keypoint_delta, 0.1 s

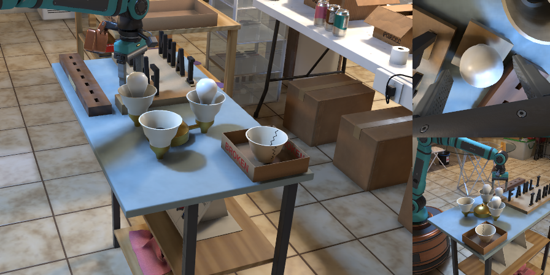R -190 624 1523, 0 100 0, -43 0 -90, 80. Camera 726, 3 47 88, 100 -5 0

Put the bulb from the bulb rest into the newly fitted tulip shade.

R499530500
